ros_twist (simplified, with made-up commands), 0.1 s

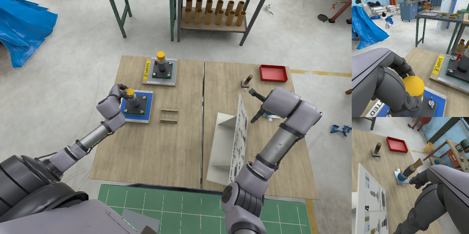R 621 -128 317, -13 -4 -99, 94 -33 -11, 96, tips 15 -12 123, 26 105 124, 5 106 125, -16 106 122, -40 102 103. L 415 487 185, 55 -15 -82, -26 -96 0, 41, tips 14 -19 124, 23 -75 126, 5 -75 125, -12 -43 55, -28 -40 51. Base. Camera 206 32 924, 30 21 -93, 57 -82 0

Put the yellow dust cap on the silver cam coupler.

right_twist: {linear: {x: 0.000, y: 0.000, z: 0.000}, angular: {x: 0.00, y: 0.00, z: 0.00}}
right_gripper: {position: 0.096}
right_thumb: {thumb_x: 0.000, thumb_y: 0.000, thumb_z: 0.000}
right_index: {index_x: 0.000, index_y: 0.000, index_z: 0.000}
right_middle: {middle_x: 0.000, middle_y: 0.000, middle_z: 0.000}
right_ring: {ring_x: 0.000, ring_y: 0.000, ring_z: 0.000}
right_little: {little_x: 0.000, little_y: 0.000, little_z: 0.000}
left_twist: {linear: {x: -0.001, y: -0.002, z: -0.007}, angular: {x: 0.00, y: 0.00, z: 0.00}}
left_gripper: {position: 0.026}
left_thumb: {thumb_x: 0.000, thumb_y: 0.000, thumb_z: 0.000}
left_index: {index_x: 0.000, index_y: 0.000, index_z: 0.000}
left_middle: {middle_x: 0.000, middle_y: 0.000, middle_z: 0.000}
left_ring: {ring_x: 0.000, ring_y: 0.000, ring_z: 0.000}
left_little: {little_x: 0.000, little_y: 0.000, little_z: 0.000}
cmd_vel: {linear: {x: 0.000, y: 0.000}, angular: {z: 0.00}}
